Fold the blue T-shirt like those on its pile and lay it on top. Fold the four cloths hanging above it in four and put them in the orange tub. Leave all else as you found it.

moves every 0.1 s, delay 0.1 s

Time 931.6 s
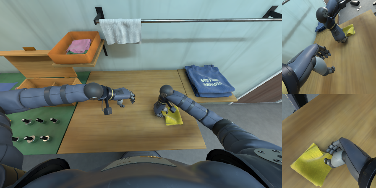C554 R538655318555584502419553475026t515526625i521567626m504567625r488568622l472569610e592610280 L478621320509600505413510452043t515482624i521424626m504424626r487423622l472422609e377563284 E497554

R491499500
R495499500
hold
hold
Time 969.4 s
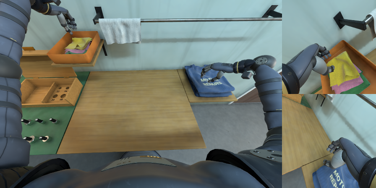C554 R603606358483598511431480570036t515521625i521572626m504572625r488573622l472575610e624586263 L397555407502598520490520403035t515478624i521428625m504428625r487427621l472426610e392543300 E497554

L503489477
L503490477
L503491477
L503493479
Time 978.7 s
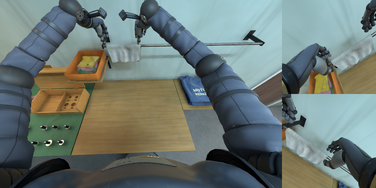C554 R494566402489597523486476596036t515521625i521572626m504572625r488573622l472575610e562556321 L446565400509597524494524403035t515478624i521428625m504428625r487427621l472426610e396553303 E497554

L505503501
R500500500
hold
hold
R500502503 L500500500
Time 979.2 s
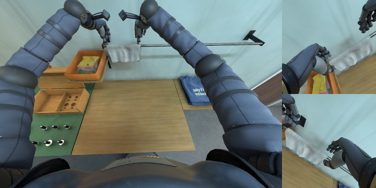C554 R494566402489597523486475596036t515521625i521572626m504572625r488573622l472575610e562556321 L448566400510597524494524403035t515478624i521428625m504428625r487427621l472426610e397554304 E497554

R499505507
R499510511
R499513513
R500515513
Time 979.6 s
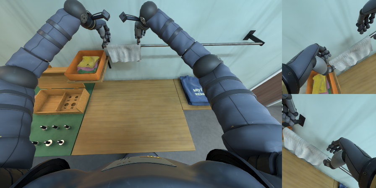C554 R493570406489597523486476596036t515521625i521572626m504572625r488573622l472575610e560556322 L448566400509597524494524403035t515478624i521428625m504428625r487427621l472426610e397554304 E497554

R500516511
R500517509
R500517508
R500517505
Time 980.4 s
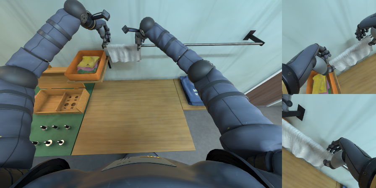C554 R493583411489597523486476596036t515521625i521572626m504572625r488573622l472575610e557562321 L448566400510597524494524403035t515478624i521428625m504428625r487427621l472426610e397554304 E497554

hold
R499500499
hold
hold
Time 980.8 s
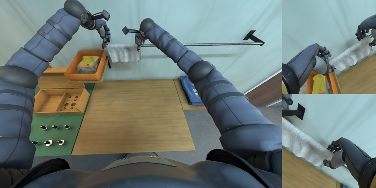C554 R493583411489597523486475596036t515521625i521572626m504572625r488573622l472575610e558563321 L448566400510597524494524403035t515478624i521428625m504428625r487427621l472426610e397554304 E497554

hold
R501499499
R501499497
R500499496
R500498496e504497500
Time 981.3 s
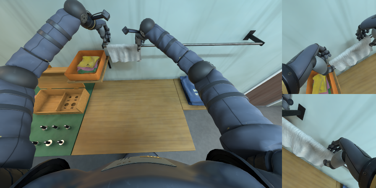C554 R493583410489597523486475596036t515521625i521572626m504572625r488573622l472575610e558563321 L448566400510597524494524403035t515478624i521428625m504428625r487427621l472426610e397554304 E497554

R500496498
R500494499
R500495498
R500495498
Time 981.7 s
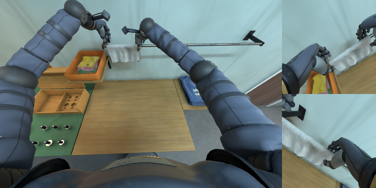C554 R493582409489597523486475596036t515521625i521572626m504572625r488573622l472575610e559562321 L448566400510597524494524403035t515478624i521428625m504428625r487427621l472426610e397554304 E497554

R501495498
R501495499
R500496500
R500497502
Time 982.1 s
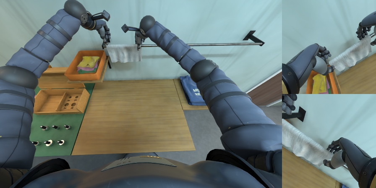C554 R493580409489597523486475596036t515521625i521572626m504572625r488573622l472575610e559561321 L448566400510597524494524403035t515478624i521428625m504428625r487427621l472426610e397554304 E497554

R500498503
hold
hold
R500499500
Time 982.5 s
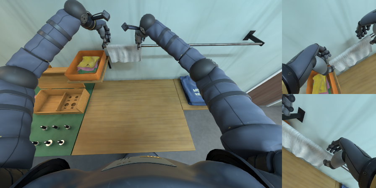C554 R493579409489597523486476596036t515521625i521572626m504572625r488573622l472575610e559560321 L448566400510597524494524403035t515478624i521428625m504428625r487427621l472426610e397554304 E497554

hold
hold
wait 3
R500499499 L500501502
R500498500 L500503504
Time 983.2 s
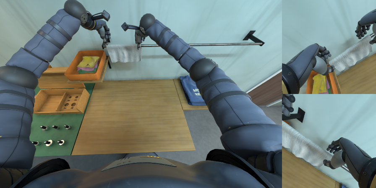C554 R493579410489597523486475596036t515521625i521572626m504572625r488573622l472575610e559560321 L448566400510597524494524403035t515478624i521428625m504428625r487427621l472426610e397554304 E497554

R500497500 L500506507
R500497500 L500509509
R500497501 L500510509
L499510509
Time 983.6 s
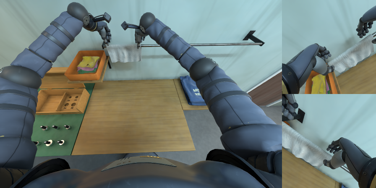C554 R493578410489597523486475596036t515521625i521572626m504572625r488573622l472575610e558559321 L448570404510597524494524403035t515478624i521428625m504428625r487427621l472426610e399555305 E497554

R500498501 L499509508
L500510507
R500499501 L500510507
R500500502 L500511507
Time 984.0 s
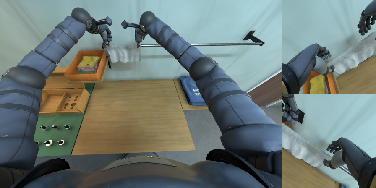C554 R493577410489597523486475596036t515521625i521572626m504572625r488573622l472575610e558559321 L447574407510597524494524403035t515478624i521428625m504428625r487427621l472426610e401557306 E497554

R500502502 L500511506
R500504502 L500511505
R500507502 L500510504
R500508502 L500507503
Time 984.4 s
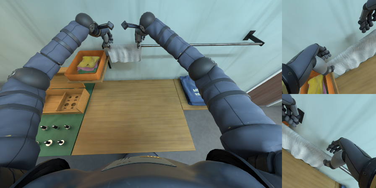C554 R493578411489597523486475596036t515521625i521572626m504572625r488573622l472575610e557559321 L447579410510597524494524403035t515478624i521428625m504428625r487427621l472426610e403559307 E497554

R501507502 L500505502
R501505501 L500504501
hold
hold
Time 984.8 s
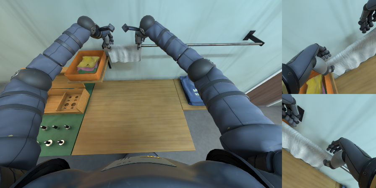C554 R493581412489597523486476596036t515521625i521572626m504572625r488573622l472575610e557561321 L447581410510597524494524403035t515478624i521428625m504428625r487427621l472426610e403560307 E497554

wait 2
Rt500503500i500497500m500497500r500497500l500497500 Lt500497500i500503500m500503500r500503500l500503500
R500500500t500505499i500496499m500499500 Li500501500m500501500
Rt500503500i500497500m500497500 Li500502500m500502500
Rt500504499i500497499m500499499r500496500l500496500 Lt500497500
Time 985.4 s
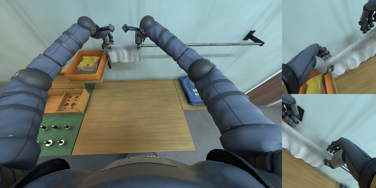C554 R493581412489597523486475596030t515525624i521569625m504571625r488570622l472572610e557561321 L447581410510597524494524403031t515476624i521429625m504429625r487430621l472428610e403560307 E497554

Rt500501500i500497500m500497500 Lt501493499i500504500m500502500r500503500l501503500
Rt500502500i500499500m500499500r500495500l500495500 Lt500500501i500501500m500501500r500504500l501504500
Rt500506499i500497500m500499500 Lt500497500i500502500m500501500r500505500l500504500
Rt499500500i500499500r500497500l500497500 Lt500500501i500502500m500503500r500501500l500501500
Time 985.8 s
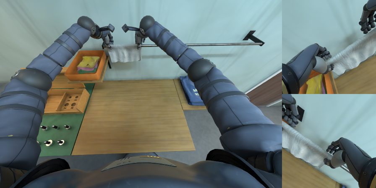C554 R493581412489597523486475596026t516526624i521567625m504568625r488566622l472568610e557561321 L447581410510597524494524403027t515473624i521432625m504431625r487433621l473431610e403560307 E497554

Rt500505499i500497499m500498499r500497500l500497500 Lt500497499i500502500m500501500r500502500l500502500
Rt500501500i499500500m500500501r500498500 Lt501492498i500504499m500502500r500502500l500503500
Rt500505499i500498500m500499500 Lt500498499i501500500m500499500r500503500
Rt500499501i500502501m500501501l501500500 Lt500494499i500501500m500501500
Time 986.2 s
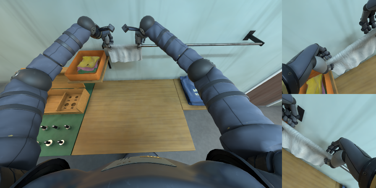C554 R493581412489597523486475596023t515528624i521565625m504568625r488563622l472564610e557561321 L447581410510597524494524403022t515471624i521435625m504433625r487436621l472434610e403560307 E497554

Rt500504500i500499500m500499500r500499500l501500500 Lt499500500i500498500m500499500
Rt500502500m500497500r500502500l500502500 Lt500495499i500501500m500501500
Rt500504499i500498499m500498499r500498500l500498500 Lt501490497i500504499m500503499r500501500l500501500
Rt501509498i500495499m500498499 Lt501487497i500506499
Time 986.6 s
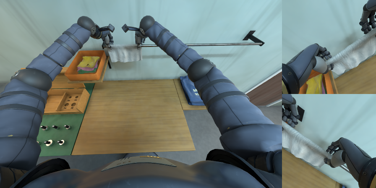C554 R493581412489597523486475596022t515528624i521564625m504566625r488563622l472565610e557561321 L447581410510597524494524403022t515471624i521435625m504433625r487437621l472435610e403560307 E497554

Rt501514496i500494498m500498499
Ri500495499 Lt500500501i500497501m500498501
Lt500495499i500501500m500500501r500501500l500501500
Ri500495499m500499500 Lt501490497i500504499m500502500
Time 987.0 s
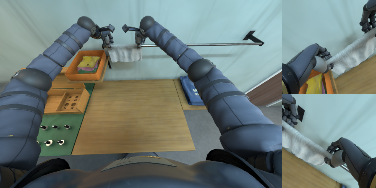C554 R493581412489597523486476596018t515530624i521562625m504564624r488561622l473562610e557561322 L447581410510597524494525403020t515471625i521436625m504434625r487438621l472436610e403560307 E497554

Rr500499500l500499500 Lt501486496i500506499m500504499r500502500l500502500
hold
Rm500499500
Ri500494499 Lr500501500
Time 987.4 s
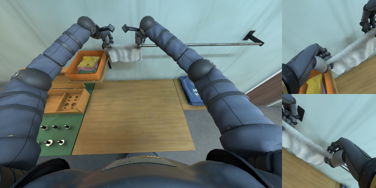C554 R493581412489597523486475596018t515530624i521562625m504563624r488561622l472562610e557561322 L447581410510597524494524403016t515469624i521437625m504438624r487440621l472438610e403560307 E497554

Rt501513497 Lt501487496m500501500l500501500
R500498501r500498500 L500499502i499505498
R500497501m500499500l500499500 L500498501
R500496501t501514496i499493498r500498499 L500497501
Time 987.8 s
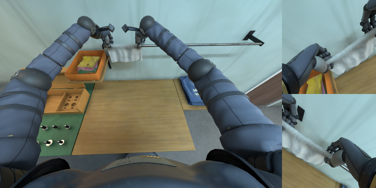C554 R493581412489597523486476596017t516530624i521562625m504562624r488560622l472561610e557561322 L447580410509597524494524403016t516469624i521438625m504438624r487440622l472439610e403560307 E497554

R500495501m500499500r500498499l500498500 L500496501i500505499
R500495500m500499500 L500495501
R500496500i500493498 L500495501
R501498502r500499500 L500497502
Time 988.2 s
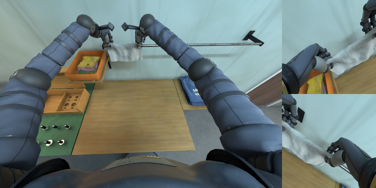C554 R493579411488597523486475596011t516535623i520560625m504561624r488558621l472560610e557560322 L447579410510597524494525403012t516467623i521440624m504439624r487441622l472439610e403559308 E497554

R501500503m500499500 L499499503t500491498r500501500
R500500503r500499500 L500500502i500501500m500501500
R500500502 L500500502t500496499l500501500
R500499501t500505499r500499500l500499500 L500499501t500496499i500502500m500502500r500501500
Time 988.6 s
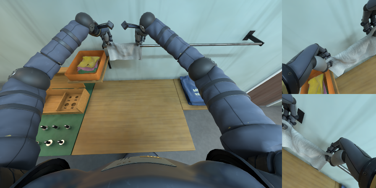C554 R493578411489597523486475596004t517540622i521557624m504561624r488557621l472559610e557559322 L447577410510597524494525403003t516459622i521442624m504439624r487441622l472439610e403559307 E497554

R500498501 L500499501t500496499r500502500l500502500
R500498501t500505499i500497500m500499500 L500498500t500496499i500503499
R500498500t500505498i500496499m500498499r500499500 L500497499m500501500
R500498499t500505498l500499500 L500497499t500496499r500501500l501501500
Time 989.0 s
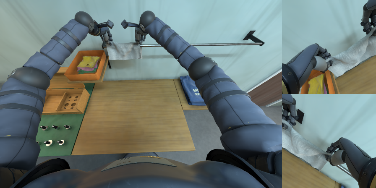C554 R493577411489597523486475596003t517541622i521557625m504561625r488557621l472558610e557559321 L447577409509597524494524403001t516457622i521442624m504441624r487443622l472441610e403558307 E497554

R500498499r500499500 Li500504499m500501500
Rm500498500r500499500 L501498500
R501499500 L501499500t500496499m500502500r500501500l500501500
hold
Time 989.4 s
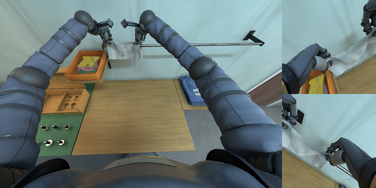C554 R493576411489597523486475596002t517541622i521557624m504560624r488555621l472558610e557559321 L447576409510597524494524403000t516457622i521442624m504441624r487444622l473442610e403558307 E497554

Li500505499r500501500l500501500
Lt500495498m500502499r500501500l500501500
Rt499505499
Lt500494498i499505498r500501500l500501500
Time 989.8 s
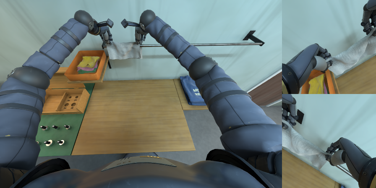C554 R493576411489597523486475596002t517541622i521557624m504559624r488555621l472558610e557559321 L447576409510597524494524403000t516457622i521443625m504442624r487445622l473443610e403558307 E497554

Rl500499500
Rt500506498i500495499r500499500
Rm500498500
hold
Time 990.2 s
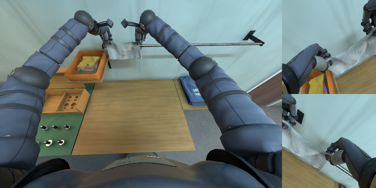C554 R493576411489597523486475596002t517541622i521557625m504559624r488555621l472557610e557559321 L447576409510597524494524403000t516457622i521442625m504442624r487446622l473444610e403558307 E497554

Rt500507498i499494498m500497499r500499500l500499500
hold
hold
Rr500499500
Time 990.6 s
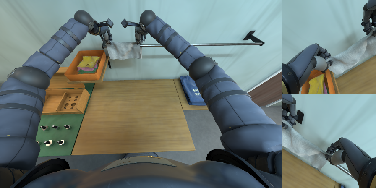C554 R493576411489597523486475596001t517542623i521557625m504559625r488554621l472556610e557559321 L447576409510597524494524403000t516457622i521442625m504442624r487446622l473444610e403558307 E497554

Rl500499500
R500498500 L500498499
R500493500 L499493499
R500486499 L499485499
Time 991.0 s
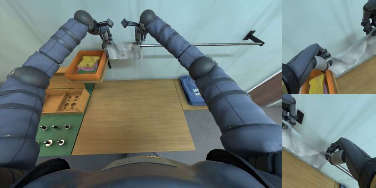C554 R493576411489597523486476596001t517542623i521557625m504559625r488553621l472555610e557558321 L447575409509597524494524403000t516457622i521442625m504442624r487446622l473444610e403558307 E497554

R501477498 L499477497
R501470497 L500471496e499484500
R502469497 L500469495
R502469496 L500469495
